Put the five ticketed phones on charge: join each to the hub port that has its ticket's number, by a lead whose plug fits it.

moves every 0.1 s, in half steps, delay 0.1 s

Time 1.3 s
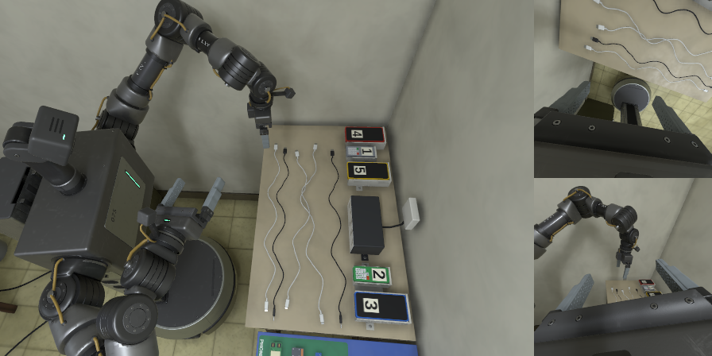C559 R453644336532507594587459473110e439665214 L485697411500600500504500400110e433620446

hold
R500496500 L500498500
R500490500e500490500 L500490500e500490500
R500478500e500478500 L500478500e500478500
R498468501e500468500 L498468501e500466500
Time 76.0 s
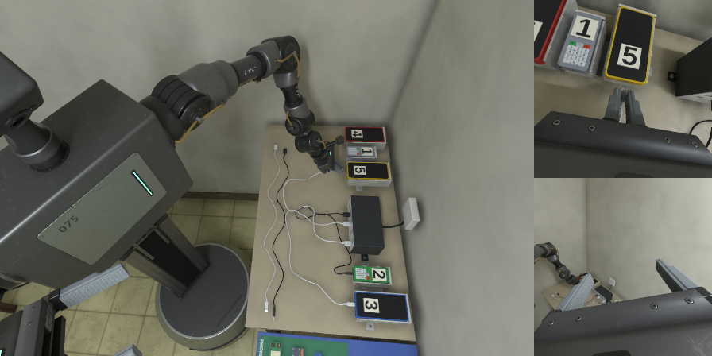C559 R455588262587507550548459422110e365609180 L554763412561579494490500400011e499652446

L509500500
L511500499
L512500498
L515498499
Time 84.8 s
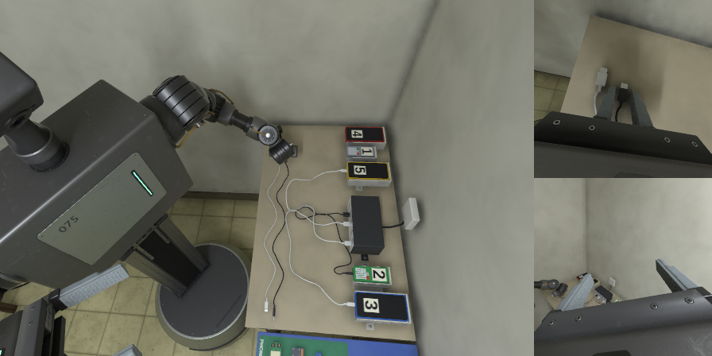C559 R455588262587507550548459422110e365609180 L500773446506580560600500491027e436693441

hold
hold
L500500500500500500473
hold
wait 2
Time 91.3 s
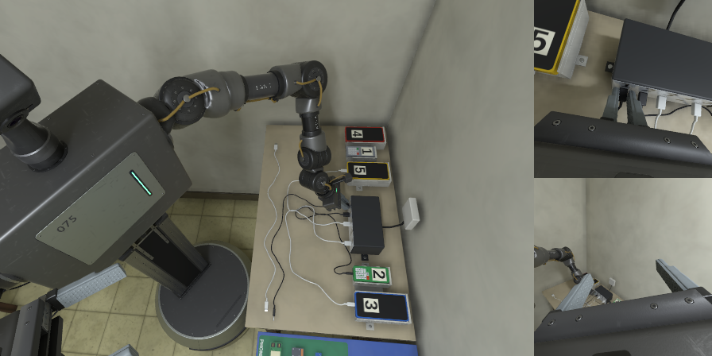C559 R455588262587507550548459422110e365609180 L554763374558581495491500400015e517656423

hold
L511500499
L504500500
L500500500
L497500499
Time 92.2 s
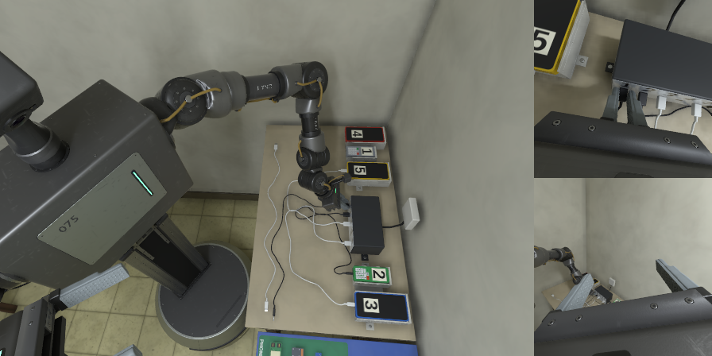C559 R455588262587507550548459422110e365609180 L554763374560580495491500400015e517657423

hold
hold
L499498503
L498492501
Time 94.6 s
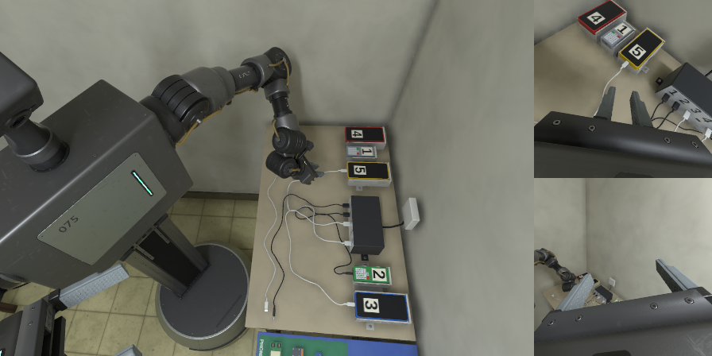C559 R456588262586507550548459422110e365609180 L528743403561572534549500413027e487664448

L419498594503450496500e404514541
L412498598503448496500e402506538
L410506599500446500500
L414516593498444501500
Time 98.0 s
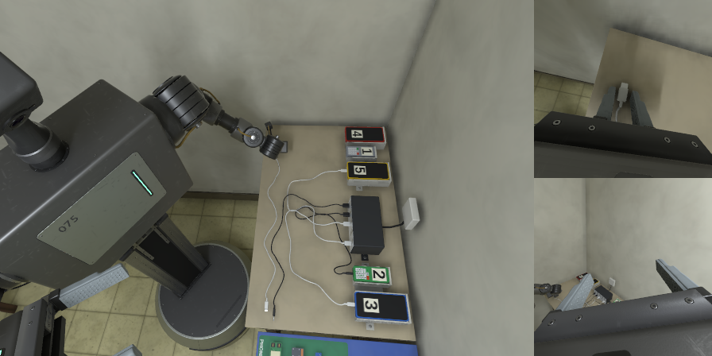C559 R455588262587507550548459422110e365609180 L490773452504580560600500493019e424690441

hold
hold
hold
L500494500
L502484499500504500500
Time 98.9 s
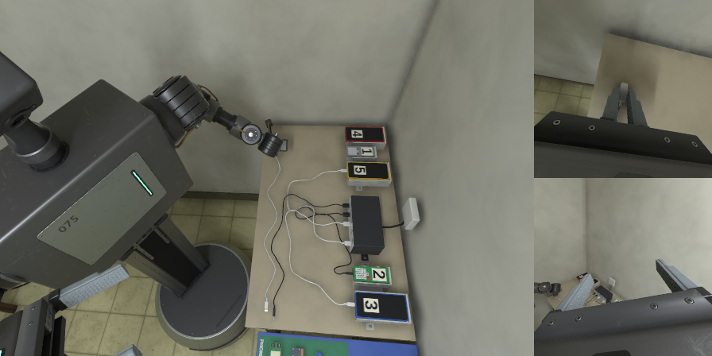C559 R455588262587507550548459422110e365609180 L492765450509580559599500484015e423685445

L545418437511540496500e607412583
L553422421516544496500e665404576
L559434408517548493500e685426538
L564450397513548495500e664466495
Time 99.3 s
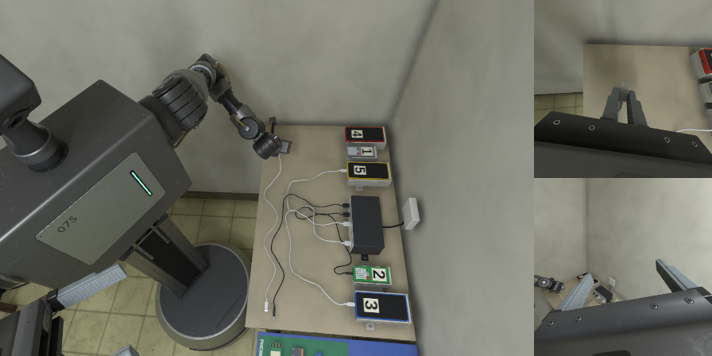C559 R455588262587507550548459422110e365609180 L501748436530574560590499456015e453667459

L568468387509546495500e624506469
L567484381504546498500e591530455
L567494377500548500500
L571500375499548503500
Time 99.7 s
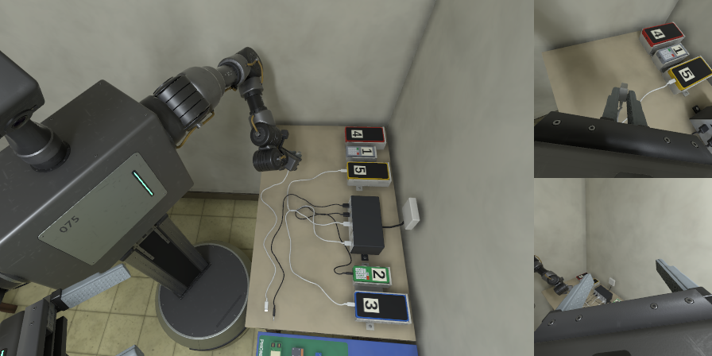C559 R455588262587507550548459422110e365609180 L515743412551569550570500428015e475671451

L572502374497548504500
L571502372496548505500
L569502371497548506500
L563504374497546506500
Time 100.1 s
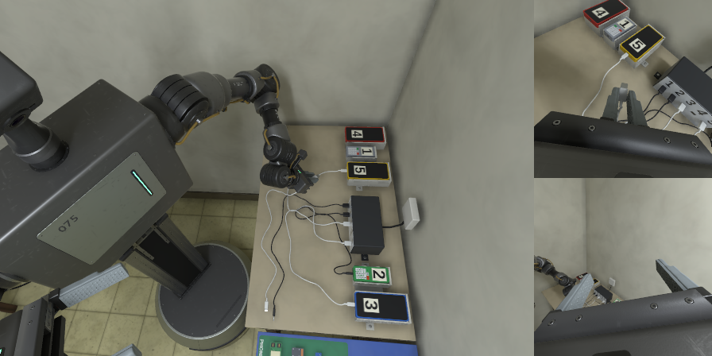C559 R455588262587507550548459422110e365609180 L529743386563571530542501409015e487679439

L553512389497542506500
L545520407498538508500
L539528422497534511500e591452450
L538538427498534513500e575454459
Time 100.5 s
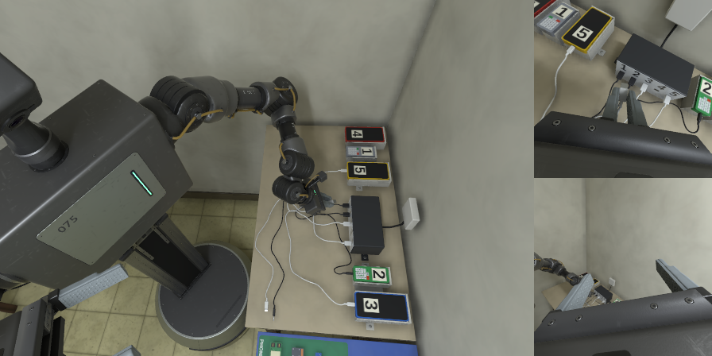C559 R455588262587507550548459422110e365609180 L539746364566575510514501401015e504675426

L533546436498534513500e548472467
L525538450499528510500e527490474
L516526466498518505500
L507512483497508504500
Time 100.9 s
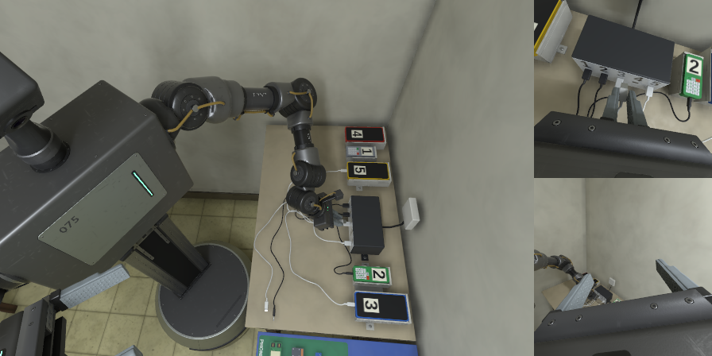C559 R455588262587507550548459422110e365609180 L546754352561579496493501400015e510672420

hold
hold
hold
L500508496
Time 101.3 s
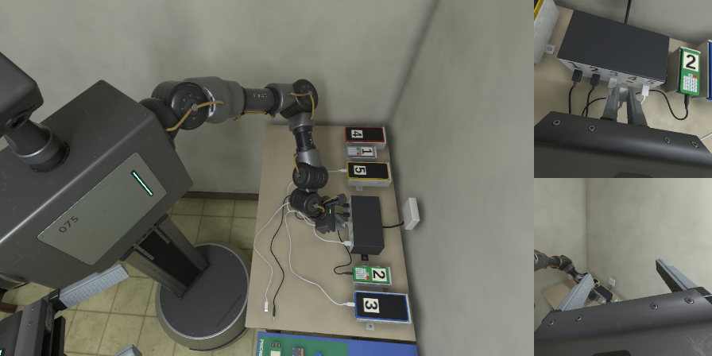C559 R455588262587507550548459422110e365609180 L546755351560580494491500400015e511672420

L501516493
L500524488
L502528487
L505526488
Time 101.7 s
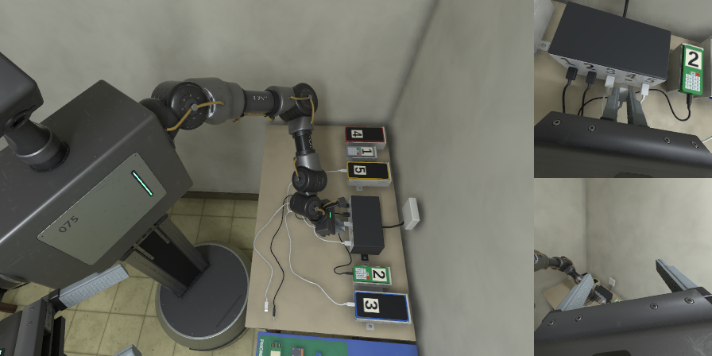C559 R455588262587507550548459422110e365609180 L546760349560580495491500400015e510675417

L503520489
L505512493
L505506497
L508502498
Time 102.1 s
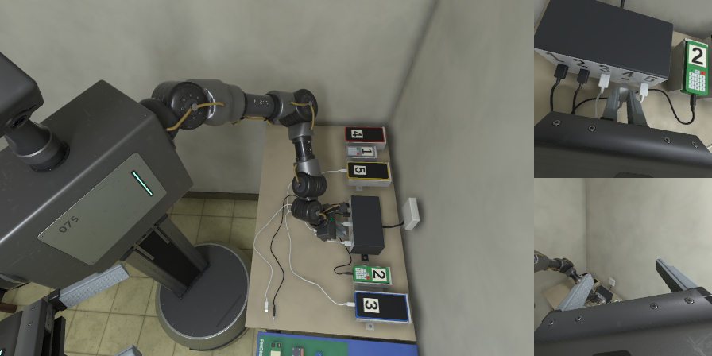C559 R455588262587507550548459422110e365609180 L548763347560580495491500400015e510677415

L511502499
L513500500
L513500500
L513500500
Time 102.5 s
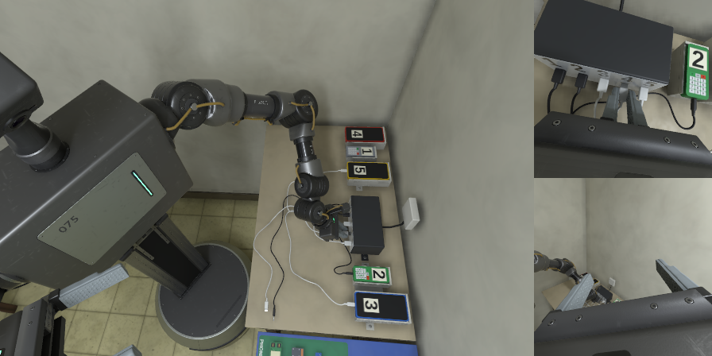C559 R455588262587507550548459422110e365609180 L550763347559580494491500400015e510677414

L517500498
L521500497
L524500498
hold
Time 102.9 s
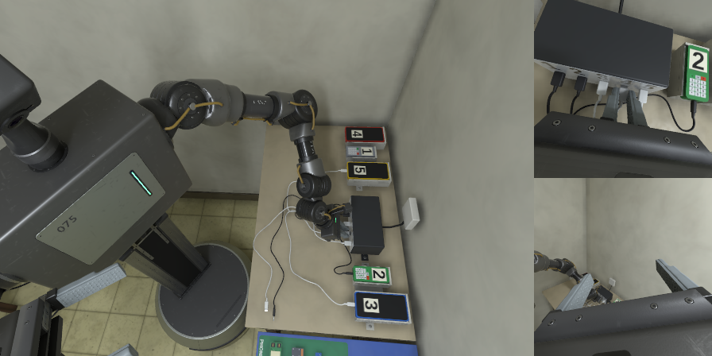C559 R454588263587507550548459422110e365609180 L551763347559581495491500400015e511677414

hold
hold
hold
L509500500
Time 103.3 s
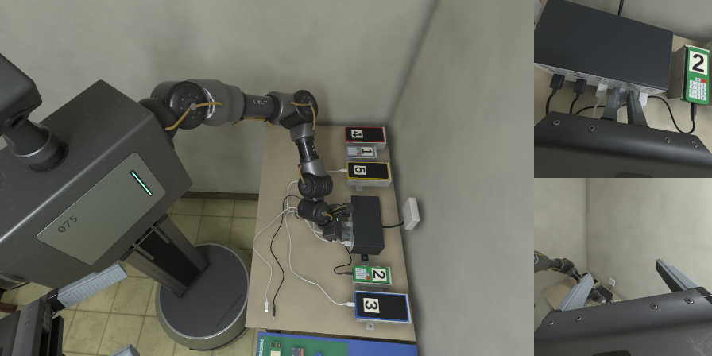C559 R454588262587507550548459422110e365609180 L552763347559581495491500400015e511677414

L504500498
L500500500
L497500499
L496500500
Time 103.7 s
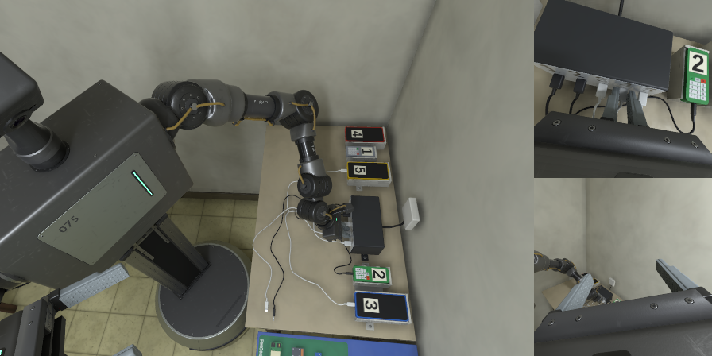C559 R455588262587507550548459422110e365609180 L552763347560580494491500400015e511677414

hold
hold
L496500500500500500510
L496500500500500500508
hold
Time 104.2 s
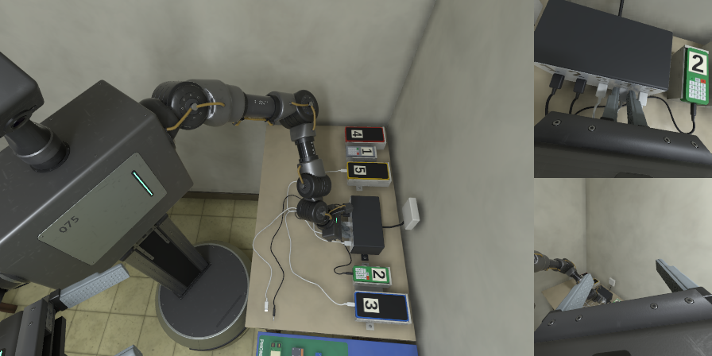C559 R455588262586507550548459422110e365609180 L551763347560580494491500400025e510677414

hold
L500496500
L497490499
L491480500500502500500
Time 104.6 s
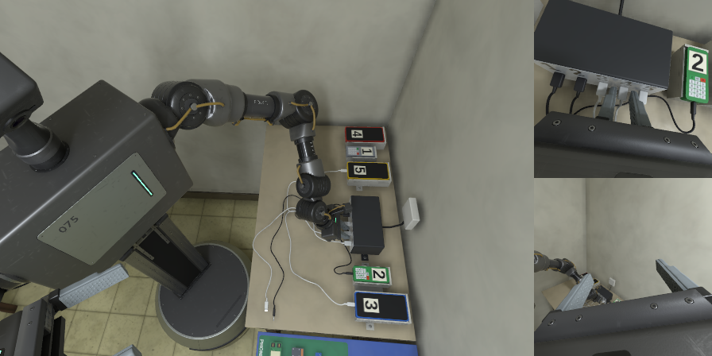C559 R455588262587507550548459422110e365609180 L551762347560580495491500400023e510677415

L485466497500504500500e506482511
L474452489500512496500
L464442476498522492500
L449442462497532490500
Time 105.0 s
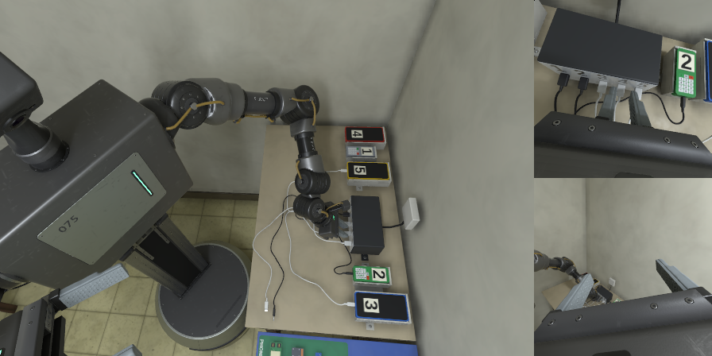C559 R455588262587507550548459422110e365609180 L547755345561579491485500401023e512672418

L438446449496542489500
L425456438496548489500
L415470432494552489500
L408482427494554489500
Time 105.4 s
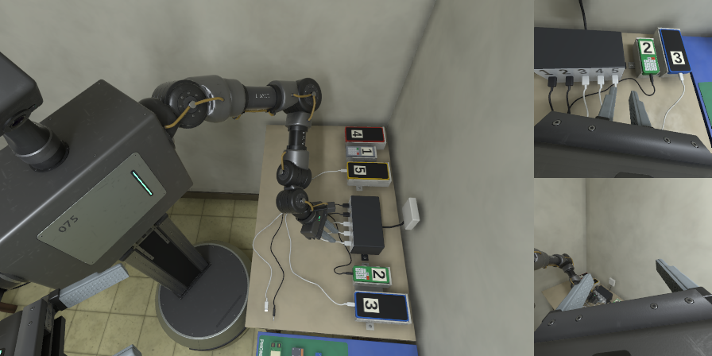C559 R455588262587507550548459422110e365609180 L533744334560574470456499410023e512671418

L405492426495554491500e489538476
L401498422494556494500e494532472
L400500420495556496500e498526471
L401506427498554496500e503520469
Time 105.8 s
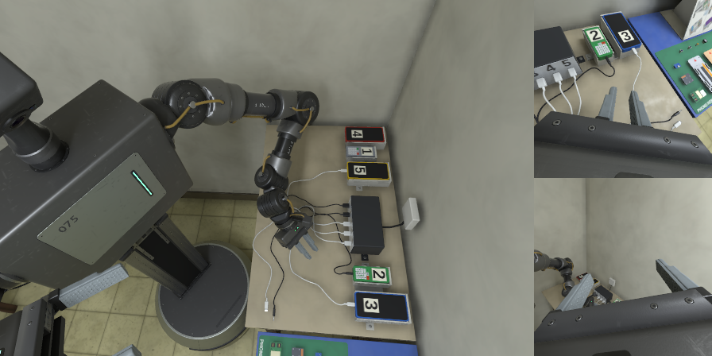C559 R455588262587507550548459422110e365609180 L513743319547570446425499434023e511677413

L400514429502554499500
L405528434506554503500
L410546440512554505500
L419562448516552505500
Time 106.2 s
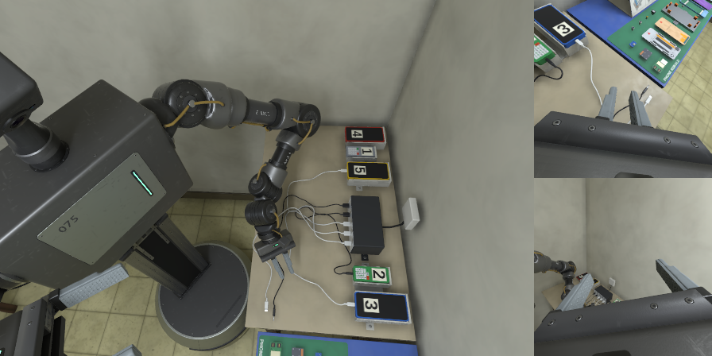C559 R455588262587507550548459422110e365609180 L493747304524571434406501467023e514680402

L434568454516548505500
L451564461514540504500e516506421
L468554467511532503500
L484540475505524502500
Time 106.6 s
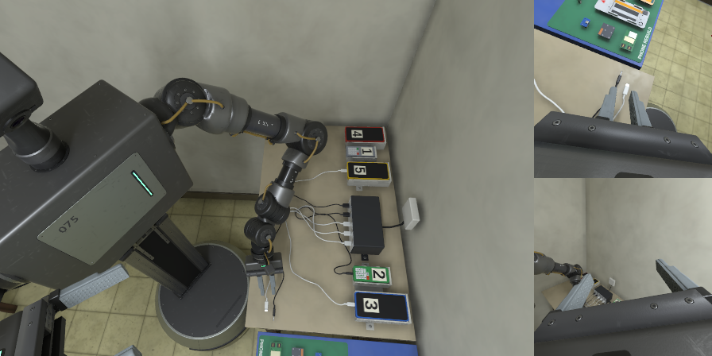C559 R455588262587507550548459422110e365609180 L480760295501578437400500498023e516682387

L493526483503516501500
L497514490
hold
L500502500
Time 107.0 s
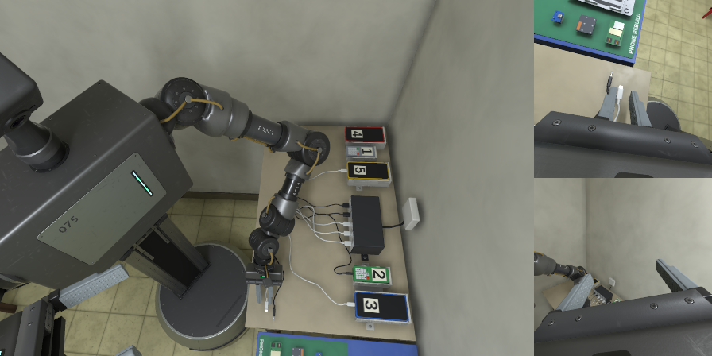C559 R455588262587507550548459422110e365609180 L478765292495579439400500508023e516683383

hold
hold
L500504500
L502510499
L501518497
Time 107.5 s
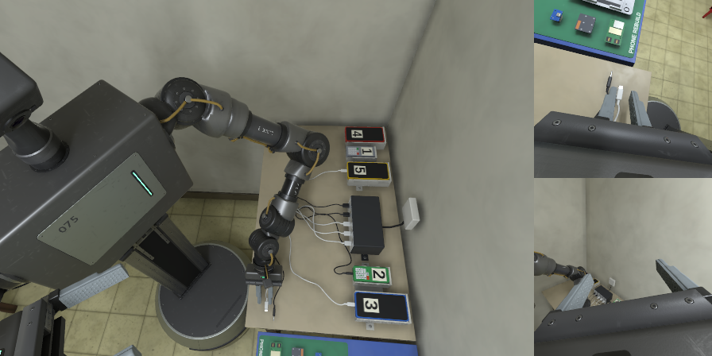C559 R455588262587507550548459422110e365609180 L478766291495579439400500508023e516684383

L502524495
L502526495
L502526495
L501520497500498500500
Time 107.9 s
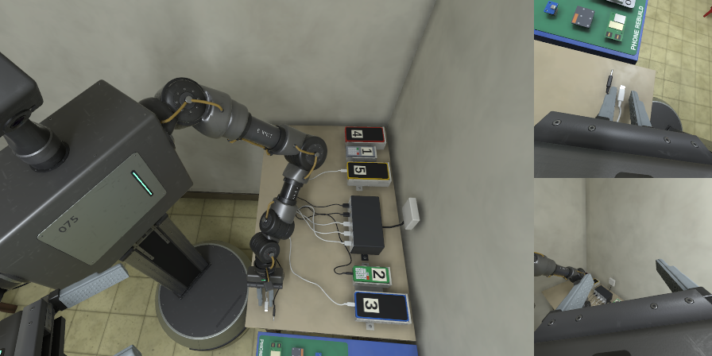C559 R455588262587507550548459422110e365609180 L479771290495579439400500508023e514686382

L501512497
hold
L500502500
hold
hold
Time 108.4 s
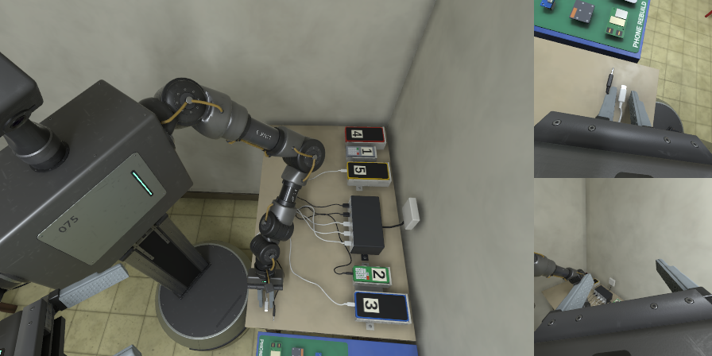C559 R455588262587507550548459422110e365609180 L479773290496579439400500507023e513687381

hold
L500500500500500500477
hold
hold
hold
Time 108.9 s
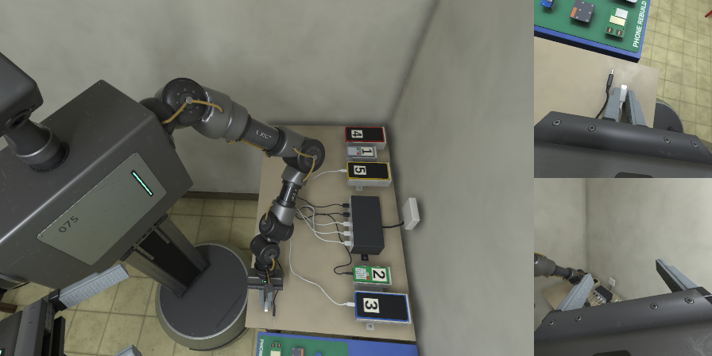C559 R455588262587507550548459422110e365609180 L479773290496579439400500507011e513687381

L500498500
L500494500500498500500
L503486501500496500500
L503472505500492500500
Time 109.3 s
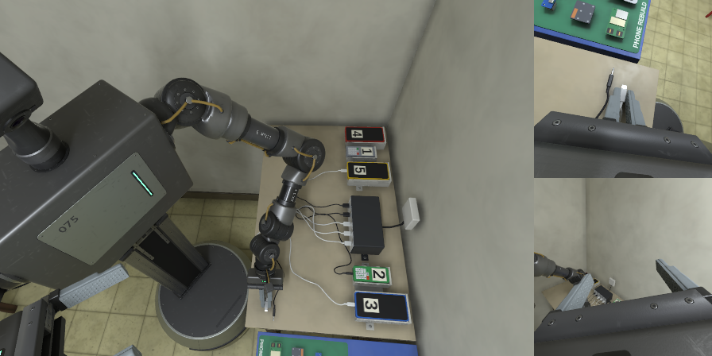C559 R455588262587507550548459422110e365609180 L479771290496579439400500506011e513687382

L507456512500488500500e512482518
L514440526497480499500e514476538
L522428540495474498500e511476558
L530424559490470499500e500476584
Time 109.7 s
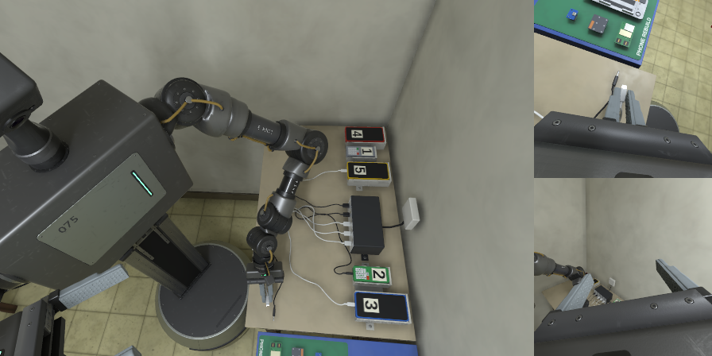C559 R455588262586507550548459422110e365609180 L482760295505578438400500493011e516683389

L538422573485468497500
L545428587482468496500
L550442596484470495500
L553462605486470496500
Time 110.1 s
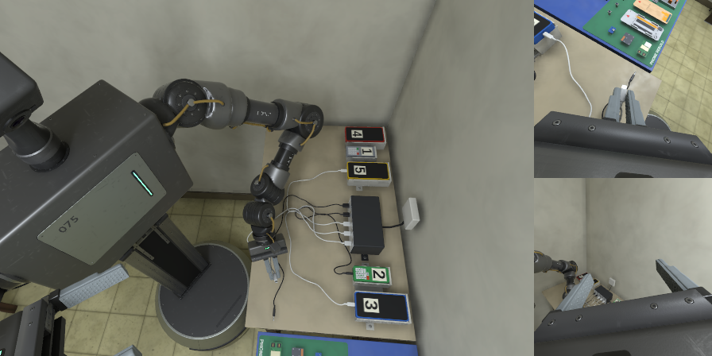C559 R455588262586507550548459422110e365609180 L490745312520571433404500471011e512677412

L557480613491472496500e472454595
L557492617496472497500e479446582
L558498619499472498500e483440573
L557500621499474498500
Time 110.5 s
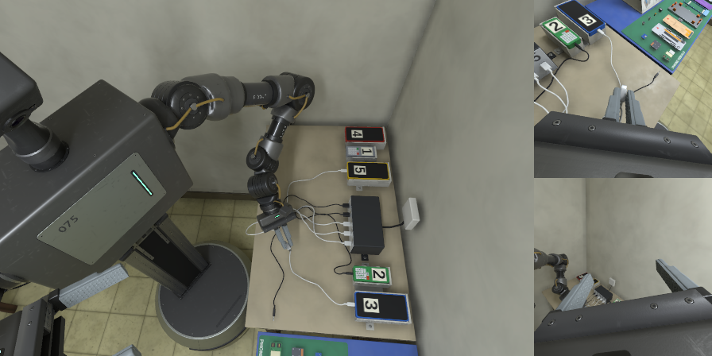C559 R455588262586507550548459422110e365609180 L502743336534568436412500453011e508666429

L555500622499474498500
L554500621500474500500
L556500620500474500500
L557500621502474499500
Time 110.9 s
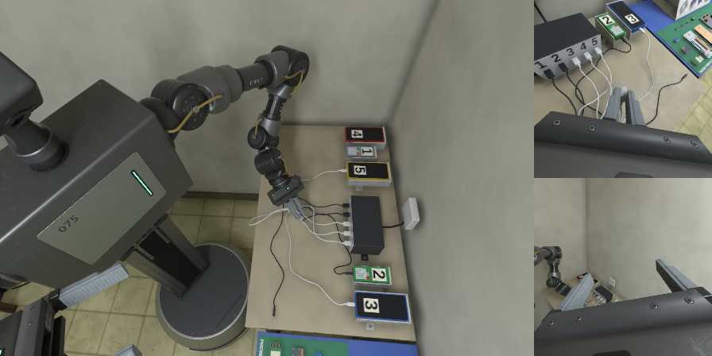C559 R455588262586507550548459422110e365609180 L514742361546568443422499437011e504652441

L554500621502474499500
L554500621501472502500
L554502623501472502500
L554500623501474502500
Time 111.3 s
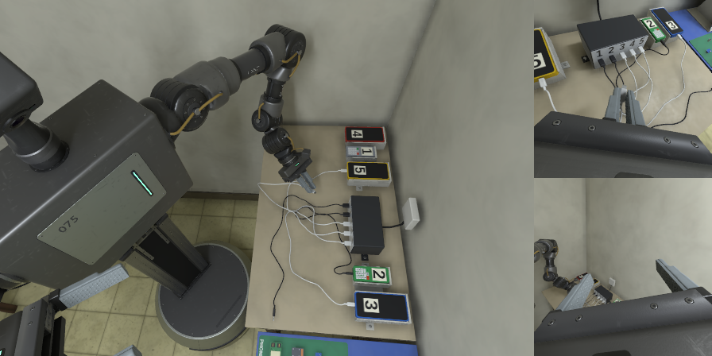C559 R455588262586507550548459422110e365609180 L525743386555569453436499423011e502641446

L553500622504474503500
L554500621504474503500
L553502622502474504500
L553502622502474504500
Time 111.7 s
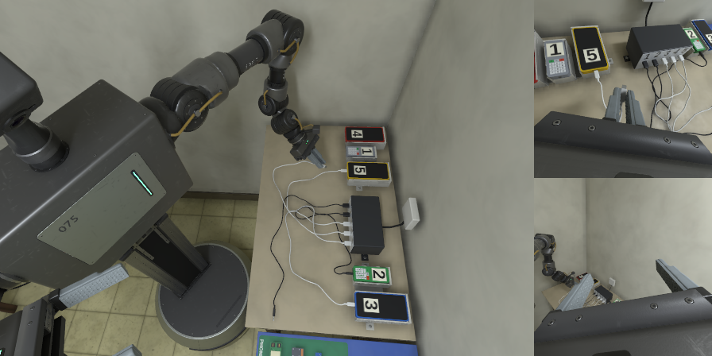C559 R455588262587507550548459422110e365609180 L537743412561570464451499413011e501634448

L554500623504472503500
L552502620504474503500
L549506619502474504500
L546520614503472505500
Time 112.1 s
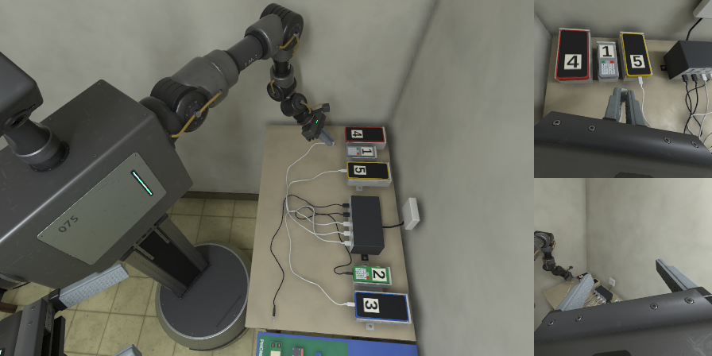C559 R455588262586507550548459422110e365609180 L548743437565572477468499405011e501631449

L543532604504472507500
L535544586503474510500
L527548570504476511500
L517542548503482510500
